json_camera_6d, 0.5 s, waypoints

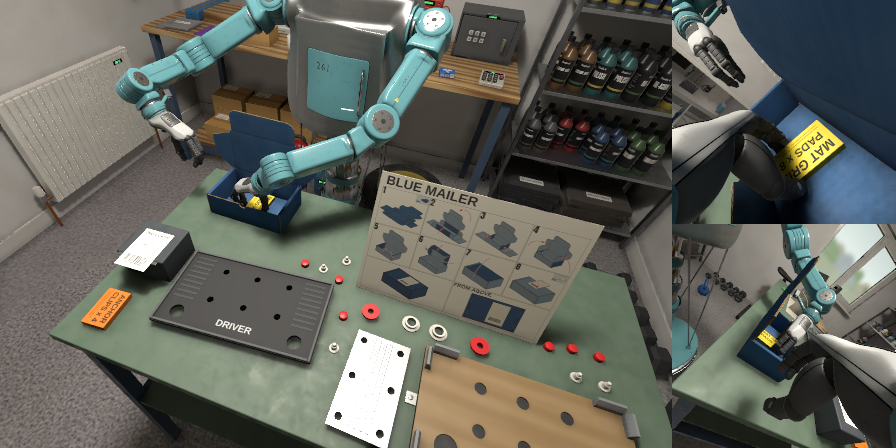R -415 -186 1008, 3 75 66, 87 31 -39, 41, tips 15 19 124, 22 75 125, 4 75 125. L -240 -48 1022, -6 65 76, 90 36 -23, 51, tips 15 -11 125, 22 -77 125, 5 -77 125. Base. Camera 1540, 6 -71 -70
{"right": {"position": [-0.415, -0.186, 1.008], "rotation": [0.501, -0.586, 0.638, 0.865, 0.312, -0.393], "gripper": 0.041, "thumb": [0.015, 0.019, 0.124], "index": [0.022, 0.075, 0.125], "middle": [0.004, 0.075, 0.125]}, "left": {"position": [-0.240, -0.048, 1.022], "rotation": [0.422, -0.671, 0.609, 0.904, 0.357, -0.234], "gripper": 0.051, "thumb": [0.015, -0.011, 0.125], "index": [0.022, -0.077, 0.125], "middle": [0.005, -0.077, 0.125]}, "base": [0.000, 0.000, 0.000]}

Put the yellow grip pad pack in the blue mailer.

{"right": {"position": [-0.415, -0.186, 1.008], "rotation": [0.501, -0.586, 0.637, 0.865, 0.312, -0.393], "gripper": 0.041, "thumb": [0.015, 0.019, 0.124], "index": [0.022, 0.075, 0.125], "middle": [0.005, 0.075, 0.125]}, "left": {"position": [-0.239, -0.047, 1.022], "rotation": [0.420, -0.671, 0.611, 0.905, 0.356, -0.232], "gripper": 0.053, "thumb": [0.015, -0.009, 0.125], "index": [0.021, -0.079, 0.125], "middle": [0.005, -0.079, 0.125]}, "base": [0.000, 0.000, 0.000]}
